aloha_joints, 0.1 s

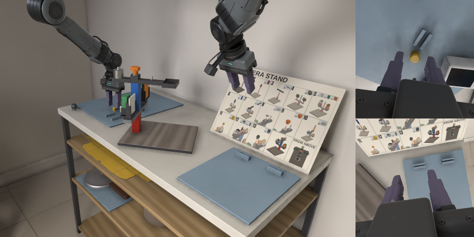R joints -11 65 -43 119 -2 -47 73, 351 -311 278, 53 0 -85, 0 -100 0, 43. L joints -9 2 14 67 -9 -58 15, 295 343 41, 0 0 -100, 37 -93 0, 38. Torso joints 762. Base. Camera -359 -756 511, 65 65 -39, 72 -69 4
[-0.162, 0.042, 0.249, 1.164, -0.148, -1.016, 0.263, 0.40, -0.193, 1.128, -0.748, 2.081, -0.030, -0.827, 1.271, 0.45, 0.762, 0.000, 0.000, 0.000]

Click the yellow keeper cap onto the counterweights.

[-0.133, 0.049, 0.239, 1.087, -0.134, -0.969, 0.260, 0.40, -0.193, 1.128, -0.748, 2.081, -0.030, -0.827, 1.272, 0.45, 0.762, 0.000, 0.000, 0.000]
